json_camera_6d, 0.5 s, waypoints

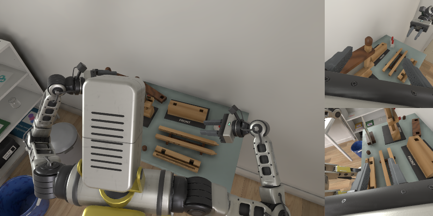R 175 80 931, -82 3 58, 39 -71 59, 40. L -182 -86 892, 90 -3 44, 24 87 -44, 110. Base. Camera 1006, -1 -59 -80
{"right": {"position": [0.175, 0.080, 0.931], "rotation": [-0.428, -0.704, -0.567, 0.386, -0.710, 0.590], "gripper": 0.040}, "left": {"position": [-0.182, -0.086, 0.892], "rotation": [0.366, -0.499, -0.785, 0.241, 0.866, -0.439], "gripper": 0.110}, "base": [0.000, 0.000, 0.000]}

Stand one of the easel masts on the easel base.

{"right": {"position": [0.132, 0.122, 1.017], "rotation": [-0.835, -0.520, -0.179, 0.349, -0.753, 0.558], "gripper": 0.040}, "left": {"position": [-0.016, -0.113, 0.859], "rotation": [0.766, -0.233, -0.599, 0.076, 0.959, -0.275], "gripper": 0.110}, "base": [0.000, 0.000, 0.000]}
